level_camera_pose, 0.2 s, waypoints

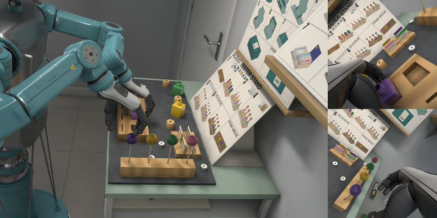R -40 504 712, 0 100 1, 100 0 -3, 50, tips 15 15 124, 24 79 125, 6 80 125. L -13 651 1031, 0 100 0, -99 0 -12, 63, tips 15 -7 125, 24 -85 126, 6 -86 126. Base. Camera 715, 7 52 85, 99 -13 0
R490626428500600501600500497050t500500500i500500500m500500500 L497663508500600500401500488063t500500500i500500500m500500500 B500500500

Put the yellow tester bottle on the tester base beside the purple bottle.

Rt500499500i500500501 L497662508500600500401500488064
